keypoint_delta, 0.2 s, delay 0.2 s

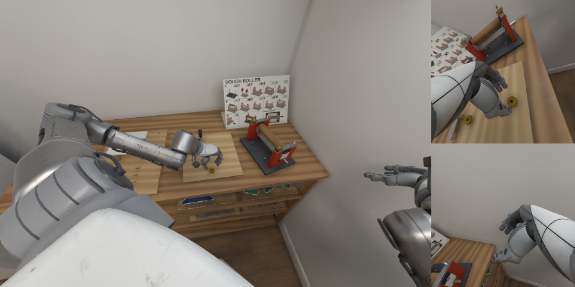R 465 382 241, -11 70 70, 99 1 15, 50, tips 13 18 134, 25 84 135, 6 84 136, -11 84 132. L -18 620 437, 0 100 -1, -85 -1 -53, 41, tips 14 -22 134, 26 -79 136, 7 -79 135, -11 -43 71. Base. Head 36 47. Camera 690, 0 73 68, 100 0 0

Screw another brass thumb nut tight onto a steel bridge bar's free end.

R500500500504500500495500499t500500500i500500500m500500500r500500500 L498527500496501500503500506t500500500r500500500 B500500500 E499500
